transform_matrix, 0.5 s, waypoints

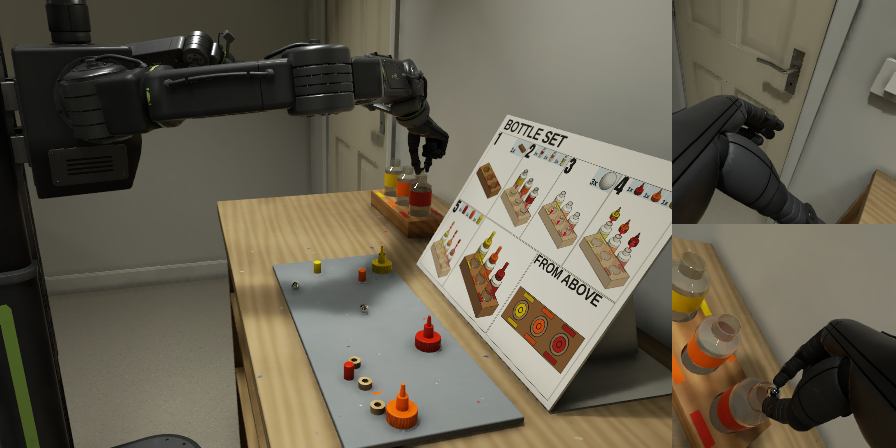R 663 -159 135, 0 0 -100, 96 26 0, 5, tips 13 26 104, 13 51 105, 5 37 56, -8 35 50, -18 34 45. L 523 331 254, 55 -57 -61, -72 -70 0, 81, tips 13 10 103, 18 -89 104, 3 -90 105, -11 -90 102, -24 -88 86. Base. Camera 3 -1088 406, 42 85 -33, 89 -45 0
right matrix: -0.262 0.965 -0.002 0.663 0.965 0.262 0.000 -0.159 0.001 -0.002 -1.000 0.135; gripper: 0.005; thumb: 0.013 0.026 0.104; index: 0.013 0.051 0.105; middle: 0.005 0.037 0.056; ring: -0.008 0.035 0.050; little: -0.018 0.034 0.045
left matrix: 0.427 -0.718 0.549 0.523 -0.441 -0.696 -0.567 0.331 0.789 0.000 -0.614 0.254; gripper: 0.081; thumb: 0.013 0.010 0.103; index: 0.018 -0.089 0.104; middle: 0.003 -0.090 0.105; ring: -0.011 -0.090 0.102; little: -0.024 -0.088 0.086
base: 0.000 0.000 0.000

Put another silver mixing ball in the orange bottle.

right matrix: -0.345 0.939 -0.004 0.637 0.939 0.345 -0.002 -0.172 -0.001 -0.004 -1.000 0.158; gripper: 0.013; thumb: 0.013 0.022 0.104; index: 0.012 0.057 0.105; middle: 0.005 0.037 0.058; ring: -0.008 0.033 0.053; little: -0.018 0.034 0.046
left matrix: 0.427 -0.718 0.550 0.522 -0.442 -0.696 -0.567 0.331 0.789 -0.001 -0.614 0.254
